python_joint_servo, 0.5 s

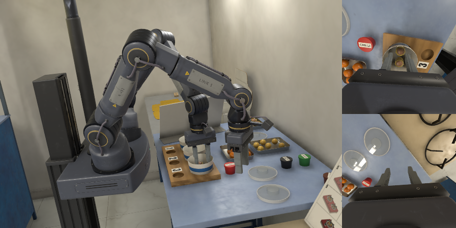R joints 12 32 2 89 -25 57 33, 502 -319 991, 1 1 -100, -50 -86 -1, 49. L joints -40 57 1 94 -23 44 -19, 392 -96 918, 0 0 -100, -98 -20 0, 35. Torso joints 577. Base. Camera 329 -1271 1472, -3 96 -29, 99 0 -11
right.servo_j([0.208, 0.562, 0.039, 1.561, -0.433, 0.993, 0.583])
right.gripper.move(0.049)
left.servo_j([-0.701, 0.991, 0.016, 1.647, -0.407, 0.775, -0.331])
left.gripper.move(0.035)
torso.move(0.577)
base.move(0.000, 0.000, 0.000)

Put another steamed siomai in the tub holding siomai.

left.servo_j([-0.613, 0.792, -0.073, 1.683, -0.332, 0.884, -0.216])
left.gripper.move(0.038)
